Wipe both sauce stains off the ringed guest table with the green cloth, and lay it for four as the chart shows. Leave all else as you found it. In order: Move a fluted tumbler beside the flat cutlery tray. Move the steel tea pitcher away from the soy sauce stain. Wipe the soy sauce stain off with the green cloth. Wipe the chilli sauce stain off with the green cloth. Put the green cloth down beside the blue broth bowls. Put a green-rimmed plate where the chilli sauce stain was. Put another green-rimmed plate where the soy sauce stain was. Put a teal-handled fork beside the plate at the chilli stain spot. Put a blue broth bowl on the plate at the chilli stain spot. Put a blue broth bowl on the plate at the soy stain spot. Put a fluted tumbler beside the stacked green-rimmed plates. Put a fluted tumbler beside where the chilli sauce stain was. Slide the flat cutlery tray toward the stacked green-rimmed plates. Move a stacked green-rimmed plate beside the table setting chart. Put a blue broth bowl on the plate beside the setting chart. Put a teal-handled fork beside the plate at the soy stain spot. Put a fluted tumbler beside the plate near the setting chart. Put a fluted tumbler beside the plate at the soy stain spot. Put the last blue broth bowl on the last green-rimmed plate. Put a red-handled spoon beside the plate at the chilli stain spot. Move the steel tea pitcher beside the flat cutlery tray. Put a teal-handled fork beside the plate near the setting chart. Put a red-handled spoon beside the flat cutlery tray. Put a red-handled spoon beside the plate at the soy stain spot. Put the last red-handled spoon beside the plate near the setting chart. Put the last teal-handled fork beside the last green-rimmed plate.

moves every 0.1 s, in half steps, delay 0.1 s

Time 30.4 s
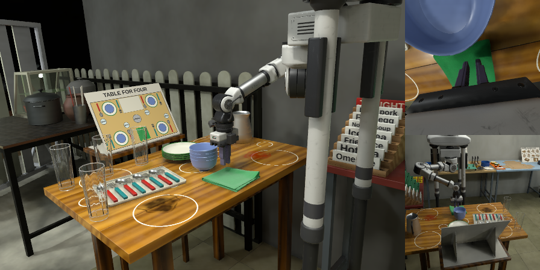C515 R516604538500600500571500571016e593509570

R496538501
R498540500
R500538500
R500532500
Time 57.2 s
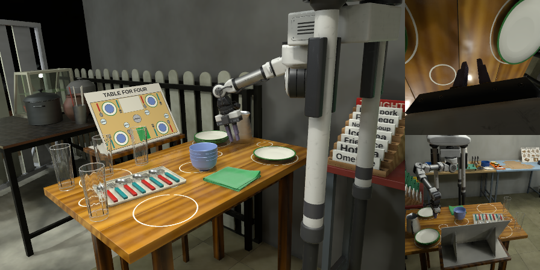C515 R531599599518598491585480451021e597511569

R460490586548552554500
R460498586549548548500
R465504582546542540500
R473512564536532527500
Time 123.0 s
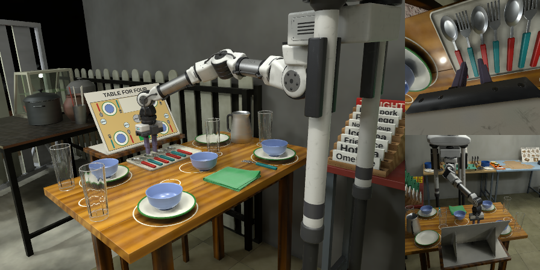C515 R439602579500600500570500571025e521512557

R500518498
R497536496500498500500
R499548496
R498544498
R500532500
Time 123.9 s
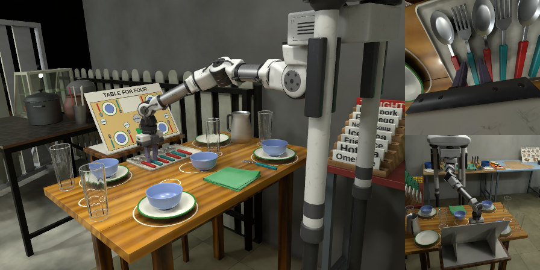C515 R439613578500600500570500572025e519519556

R500500500500500500475
hold
hold
hold
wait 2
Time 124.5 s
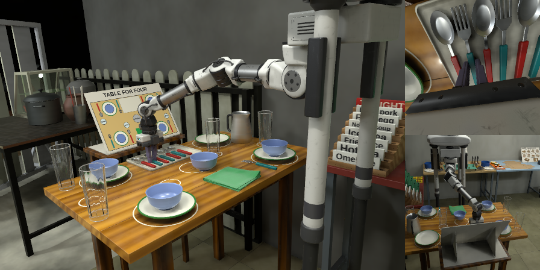C515 R439613578500600500570500572013e519519556

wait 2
R500480500
R499460494
R499450466
R500456431
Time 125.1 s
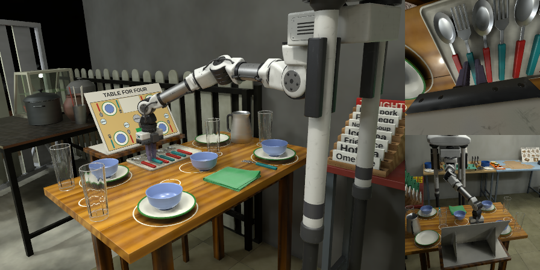C515 R439610578500600500570500572013e520516556

R499464393
R500470371
R504474356e496456488
R506474356e494466487
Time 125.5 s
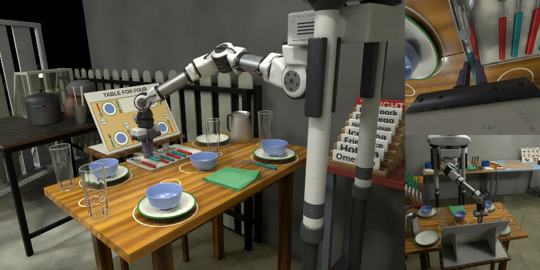C515 R439602559500600500570500572013e521505555

R508472357e489466481
R512468359e488476484
R515464361e485478482
R519464360e480474475
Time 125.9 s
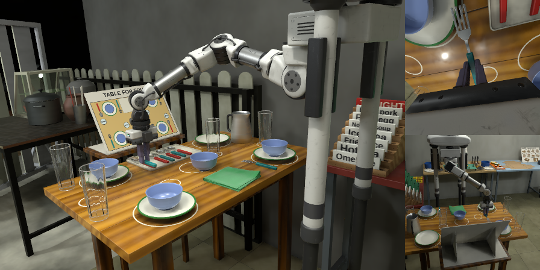C515 R441596530500600500570500572013e519497552

R519468360e474486473
R521474360e468498470
R518488358498502500500
R514498357
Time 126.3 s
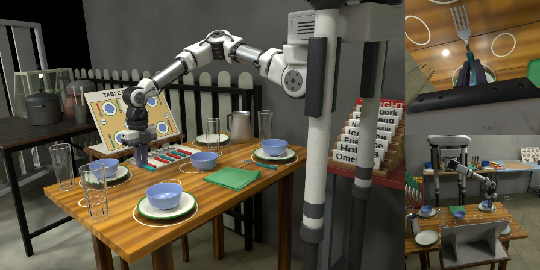C515 R445590502500600500570500572013e514495547

R512512355
R508524357500500498500
R507540362
R504552370
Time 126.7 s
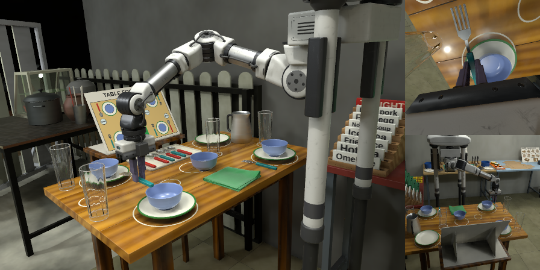C515 R447591473500600500570500571013e503495534

R503570393
R503580419
R502576457
R500562484
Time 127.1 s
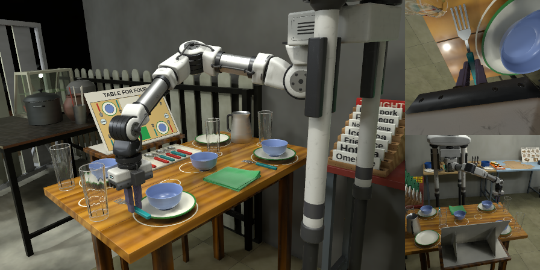C515 R448605450501600500570499571013e491505518

R498540500
R500522500500502502510
R500506500500502502509
R500500500500500500500
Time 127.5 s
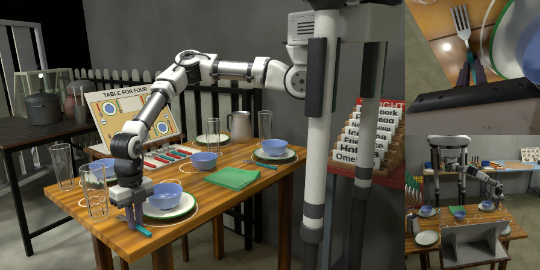C515 R448614448500600500571500571013e489510516

hold
hold
hold
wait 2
R500482500
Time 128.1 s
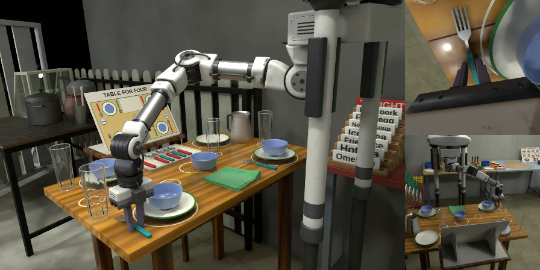C515 R448614448500600500571500571022e489510516

R500460500
R498426502500494500500
R497402505500488500540
R487384508500480500540
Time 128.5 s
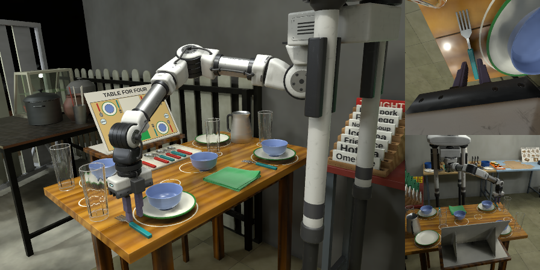C515 R448604449500600500569500572022e490506517

R476378514500472500540
R457384524500466500540
R441396537500464500540
R424412545500462498540
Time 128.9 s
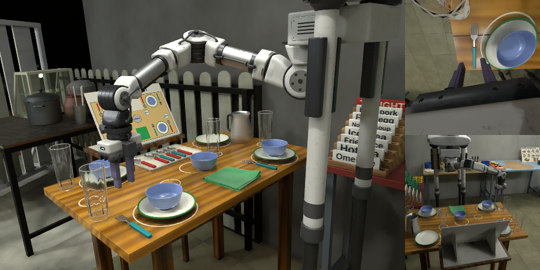C515 R442580452499600500553501585043e495495520

R412426549500464500540
R408452549502468500528
R411476545502474500500
R434502534500484500500
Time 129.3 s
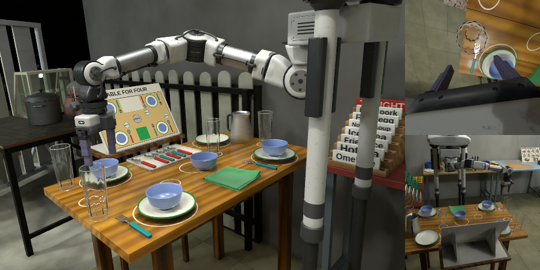C515 R424567462500600500531500595092e494494519

R459520522500492500500
R481520511
hold
R500500498500500502500
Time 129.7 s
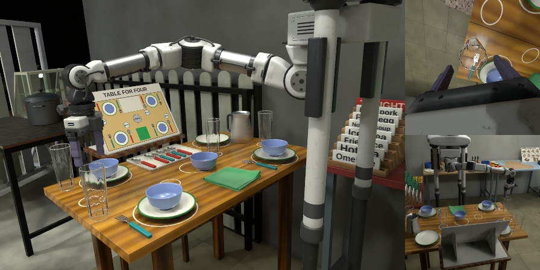C515 R416569466501600500526500597092e491499516

hold
hold
hold
R499520504
R497540507
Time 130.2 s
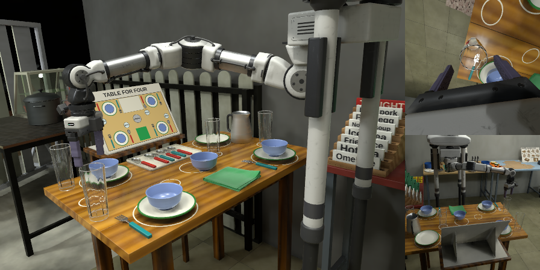C515 R416569466500600500526500597092e491499516

R499558506
R498562502
R500560500
R500550498
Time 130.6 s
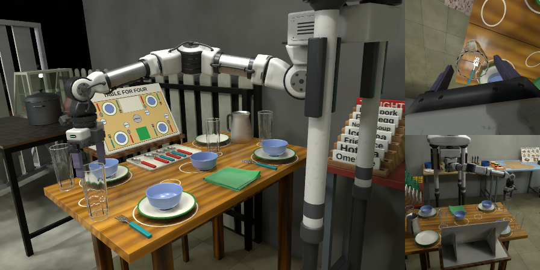C515 R416579467500600500526500597092e490504516

R500534500
R500518500
R500506500
R500502500
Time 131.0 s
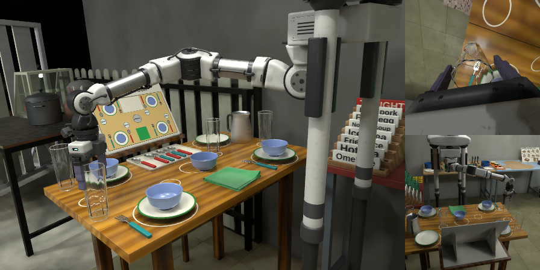C515 R416586467500600500526500597092e489508516

R500500500500500500464
R500500500
hold
hold
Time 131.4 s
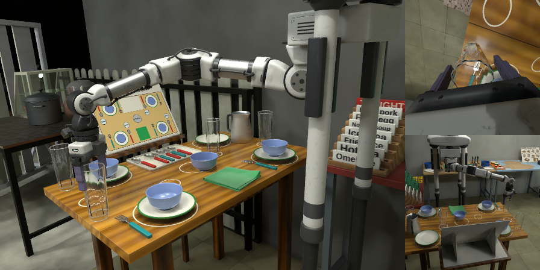C515 R416587467500600500526500597092e489508516

hold
hold
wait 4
R498482502
R495466509
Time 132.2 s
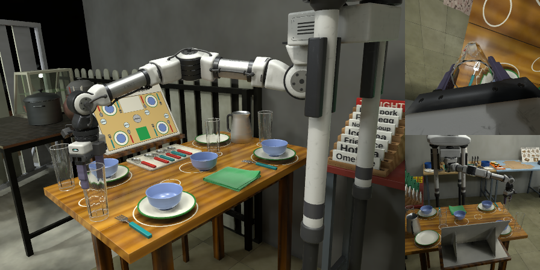C515 R416587467500600500526500597069e489508516

R480456531
R464462558
R448474588
R444488603
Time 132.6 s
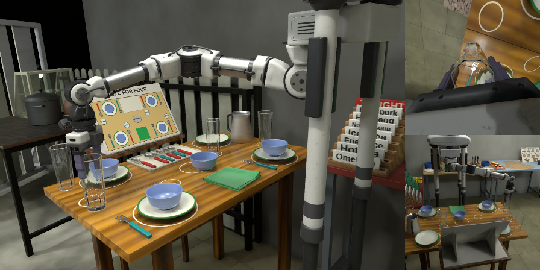C515 R412580472500600500526500597069e490506517

R447504598
R459518581
R474534548
R489542522
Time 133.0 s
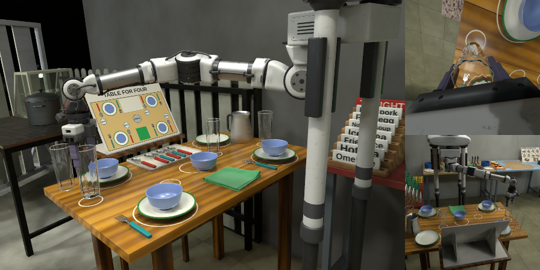C515 R402580491500600499526501597069e489511515

R496534503
R498520500500500502517
hold
R502502500500500500500
